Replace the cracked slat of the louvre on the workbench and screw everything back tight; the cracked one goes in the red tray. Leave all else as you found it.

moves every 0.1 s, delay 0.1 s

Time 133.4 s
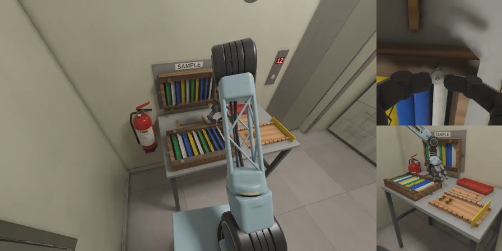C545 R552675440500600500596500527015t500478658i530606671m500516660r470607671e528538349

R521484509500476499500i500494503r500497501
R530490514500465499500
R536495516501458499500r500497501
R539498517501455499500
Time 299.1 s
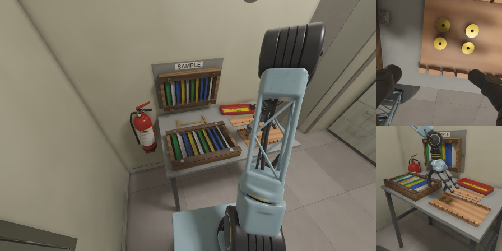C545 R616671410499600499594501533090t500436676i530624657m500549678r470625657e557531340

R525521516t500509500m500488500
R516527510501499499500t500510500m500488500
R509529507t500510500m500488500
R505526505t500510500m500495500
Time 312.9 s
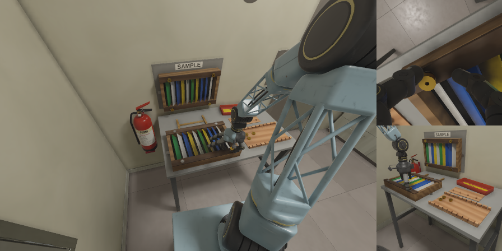C545 R558677375500600500405500532040t500465677i530624657m500528678r470624657e559514308

R484500518t500505498
R494500525t500505498
R505500528t500503499
R515501521
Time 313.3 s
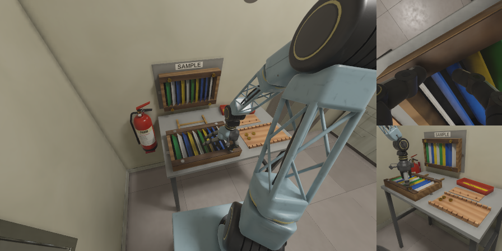C545 R554677382500600499405500532034t500471675i530624657m500528678r470624657e559516313

R521501513t500499501
R522500501t500498501
R520500492t500496501
R513500482
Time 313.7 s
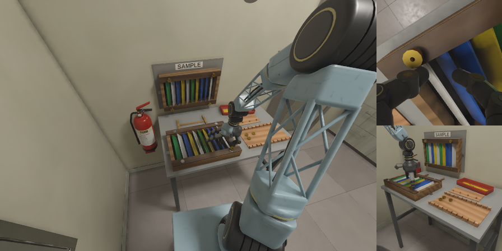C545 R561677385500600500405500532032t500473675i530624657m500528678r470624657e563517314

R505501475t500495502
R494501472t500496501
R485501476t500499501
R478501487
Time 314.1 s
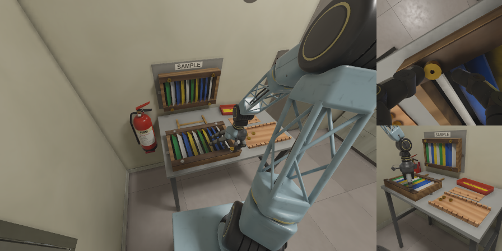C545 R562677377500600500405500532040t500465677i530624657m500528678r470624657e561514309

R477501497t500503500
R479501508t500504499
R484501518t500505499
R494500526t500505499
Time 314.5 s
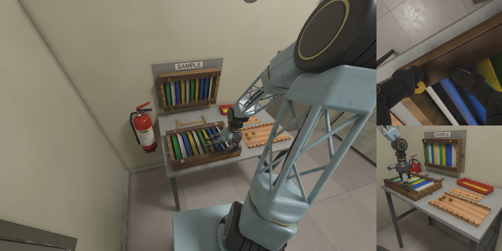C545 R554677377500600500405501532039t500467677i530624657m500528678r470624657e558515311

R505500528t500503499
R515501521
R521501513t500499500
R522500502t500498501
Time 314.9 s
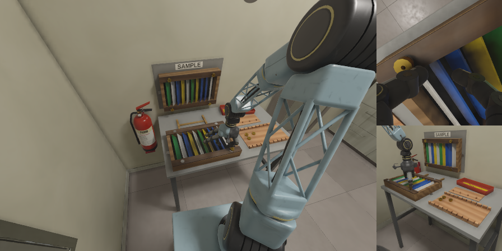C545 R557678385500600499405500532033t500473675i530624657m500528678r470624657e561517315

R521500491t500497501
R513500482t500496501
R507500476t500495501
R505501478t500496501
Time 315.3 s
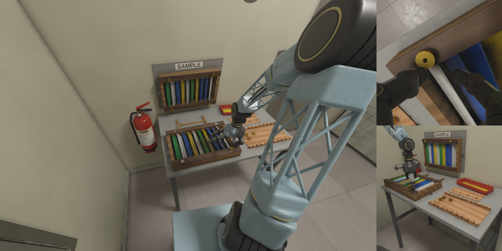C545 R564678382500600500405500532036t500469676i530624657m500528678r470624657e563516311

R507501487
R507500496t500501500
hold
Rt500502500
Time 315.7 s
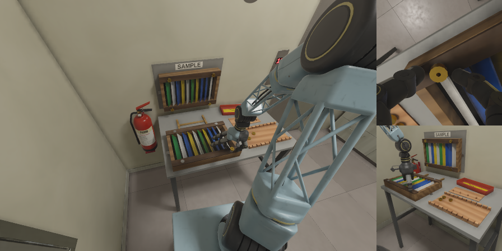C545 R566678378500600500405500532038t500467676i530624657m500528678r470624657e563515309

hold
hold
R499503500500496500500t500504500m500497500
R499505501500493500500t500506500m500495500
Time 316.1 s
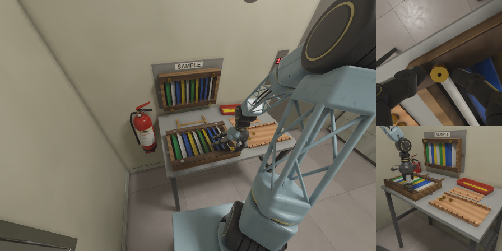C545 R566678378500600500405500532036t500469676i530624657m500528678r470624657e563515310

R500504501500494500500
Rt500506500m500495500
Rt500506500m500495500
Rt500506500m500495500
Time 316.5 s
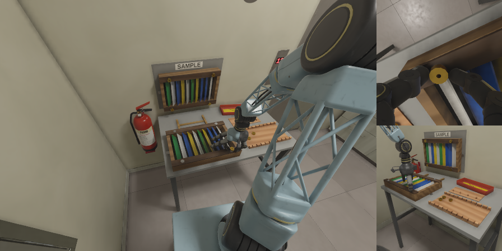C545 R566679378500600500403500525025t500475676i530624657m500523678r470624657e564516311

Rt500500499m500495500
R499500500500503500500t500507498i500499501m500491497r500499501
R499500500500517500500t500518492i500495504m500474488r500494505
R500500500500533500500t500530486i500493506m500460477r500493506
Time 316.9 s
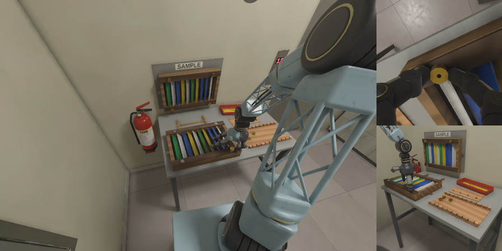C545 R566679378500600500404500528021t500476676i530624657m500520678r470624657e563516311

R500500500500543500500t500531485i500492506m500457475r500492506
R500500500500545500500t500531485i500492506r500492506
R500499500500544500500i500492506r500492506
R500499500500541500500i500492505r500492505
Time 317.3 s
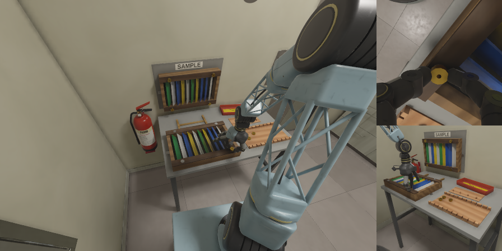C545 R566679378500600500435500576018t500478675i530615664m500519677r470615665e558515312

R499499500500527500500i500492505r500492505
R499499500500511500500i500492505r500492505
Ri500492505r500492505
Ri500492504r500492505
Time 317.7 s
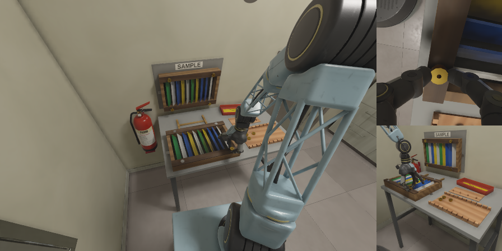C545 R566679378500600500463500593018t500478675i530606670m500519677r470605671e556515312

Ri500492504r500492504
R500499500500507500500i500493504
R500499500500520500500
R499499500500530500500r500497501
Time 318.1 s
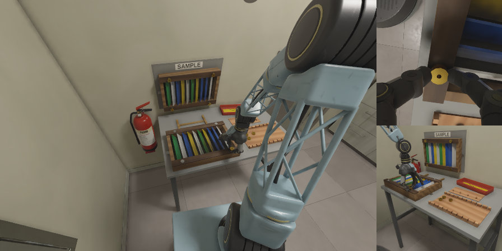C545 R566679378500600500469500595018t500478675i530597675m500519677r470597675e555515312

R499499500500534500500e494500501
R500499500500535500500
R500499500500535500500
R499499500500528500500
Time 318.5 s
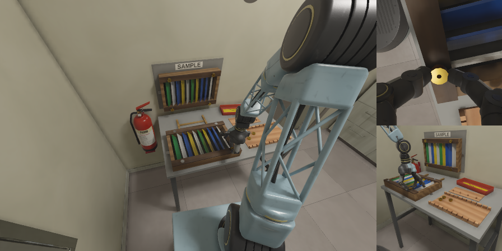C545 R566679378500600500516500599018t500478675i530595676m500519677r470594676e552515313

hold
R500499500499504500500
hold
hold
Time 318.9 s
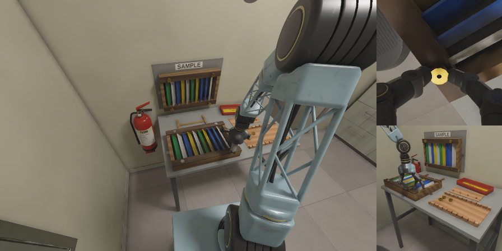C545 R566679378500600500535500594018t500478675i530595676m500519677r470594676e551515313

R500499500500513500500
R499499500500527500500
R499499500500534500500
R500499500500535500500
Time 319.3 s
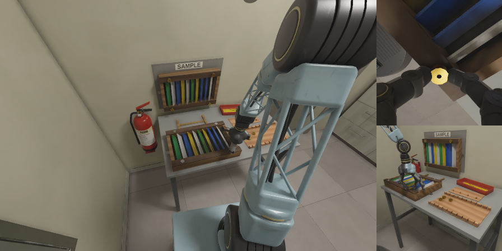C545 R566679378500600500555500583018t500478675i530595676m500520677r470594676e549515314

R500499500500535500500
R500499500500533500500
R500499500500521500500
R500499501500509500500
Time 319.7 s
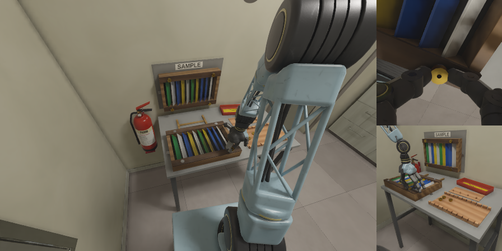C545 R566679378500600500587500550018t500478675i530595676m500519677r470594676e545515315

hold
hold
R500499500500513500500
R500499500500526500500
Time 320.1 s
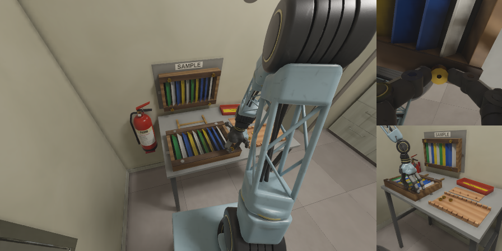C545 R566679378500600500589500546018t500478675i530595676m500519677r470594676e545515315

R500499500500534501500
R500499501500535501500
R500499501500535500500
R500499500500533500500
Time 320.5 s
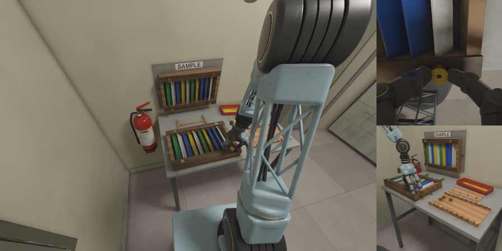C545 R566679378500600500600500501018t500478675i530595676m500519677r470594676e540516316

R500499500500521500500
R500499500500509500500
hold
hold
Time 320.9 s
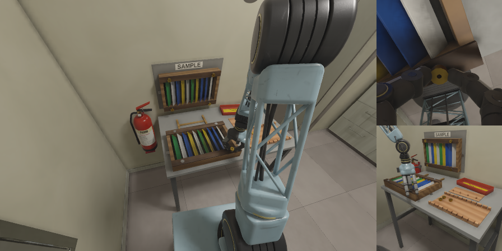C545 R566679378500600500597500476018t500478675i530595676m500520677r470594676e539516316

R500499501500513500500
R500499501500527500500
R500499500500535500500
R500499500500536500500
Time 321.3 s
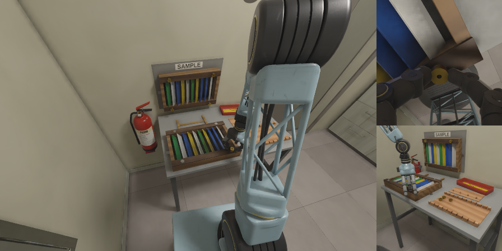C545 R566679378500600500589499455018t500478675i530595676m500520677r470594676e536516317

R500499500501536500500
R500499500501533500500
R500499500500521500500
R500499501500509501500
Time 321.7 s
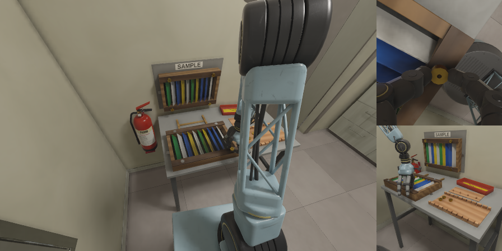C545 R566679378501600500559500419018t500478675i530595676m500520677r470594676e531517318

hold
hold
R500499500500514500500
R500499500500525500500
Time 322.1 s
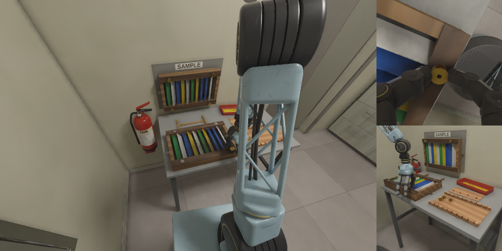C545 R566679378500600500552500414018t500478675i530595676m500520677r470594676e531517318

R500499500500522500500
hold
hold
hold
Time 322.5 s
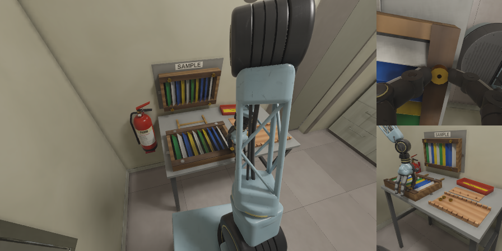C545 R566679378500600500535500406018t500478675i530595676m500520677r470594676e529517319

R500498500t500516494m500476490
Rt500499500m500499500
Rm500501500
hold
R500499500t500500499
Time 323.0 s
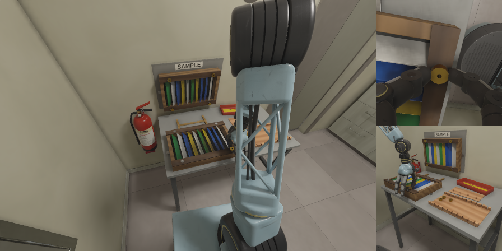C545 R566679378500600500535500406023t500476676i530595676m500522678r470594676e529517318

Rt500499499m500500499
R500498500t500495499i500502499m500503499r500502499
R500496500t500492500i500515492m500507500r500515492
R500492500i500517491m500508500r500517491
R501489501500499500500i500516490m500505501r500517490
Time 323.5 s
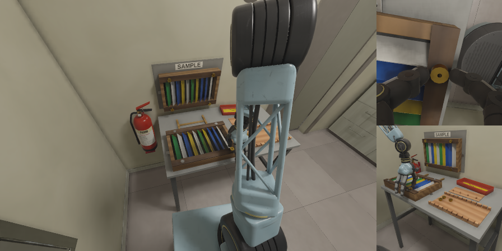C545 R566678378500600500535500406032t500471675i530602673m500527678r470601673e529517317

R505486504500497500500t500498500i500514490r500515489
R512485509500493500500i500511492r500513490
R521487518500486500500i500511491m500499500r500510492
R530490526500480500500
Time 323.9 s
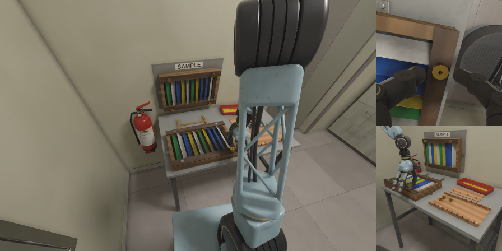C545 R570672382500600500544500410039t500468675i530621660m500530678r470621660e531516316

R538494533500474500500r500503497
R544497538500470500500i500505496
R548499541500468500500r500502499e531516531
R550500543501466500500i500503497r500501500
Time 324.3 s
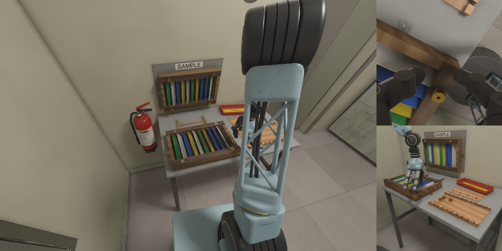C545 R585670394500600499571500430038t500468675i530623659m500530678r470624657e540521327

R551500543501466500500
R551500543501466500500r500499501
R548503541501468499500
R545506537501470499500
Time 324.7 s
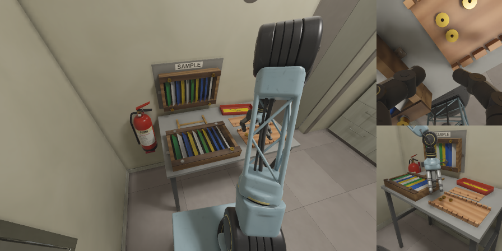C545 R605670411500600499596500470038t500468675i530625657m500530678r470625657e555530338

R537511530501475500500
R529517525501480500500
R519524517501487500500
R512528511501492499500
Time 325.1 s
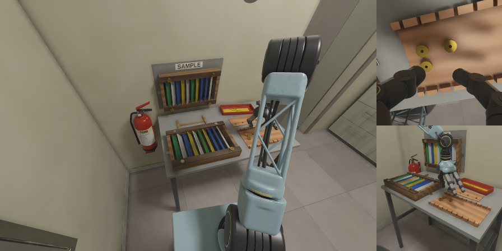C545 R619675422500600499600501503038t500468675i530625657m500530678r470625657e565539347

R507528507501495499500
R504524504501496500500
R502517503
R502511502501499500500
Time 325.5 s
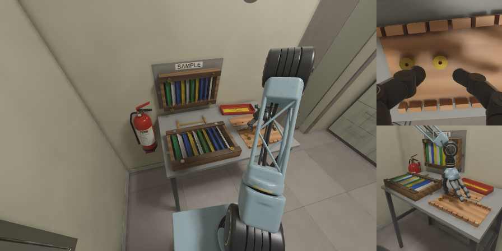C545 R622686425500600500599500511038t500468675i530625657m500530678r470625657e569545352

hold
R500502500
hold
hold
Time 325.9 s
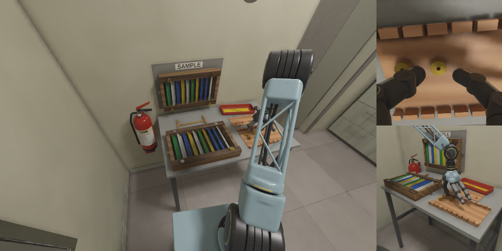C545 R622688425500600500599500511038t500468675i530625657m500530678r470625657e570545352

hold
R500503500
R500508500
R501513500
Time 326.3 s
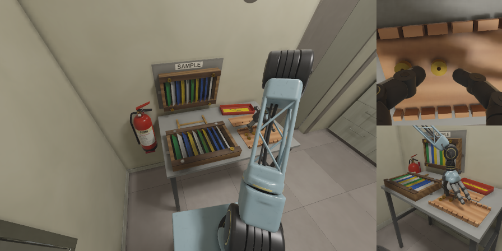C545 R622689425500600500599500511038t500468675i530625657m500530678r470625657e570546353

R501514499
R500511499
R499507500
R500503500
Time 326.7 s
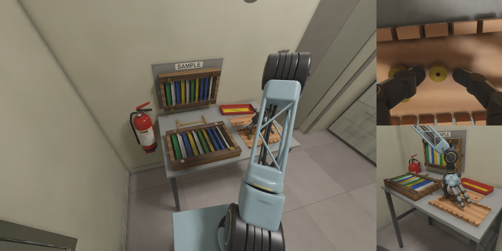C545 R622694425500600500599500511038t500468675i530625657m500530678r470625657e571548355

R500501500
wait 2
Rt500502501m500496500
R500501500t500504501m500495500
Rm500495500
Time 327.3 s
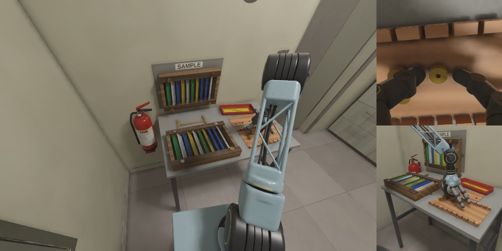C545 R623694425500600500599500511036t500469676i530625657m500528678r470625657e571549355

Rt500505500m500495500
Rt500506500m500495500
Rt500506500m500495500
Rt500506500m500495500
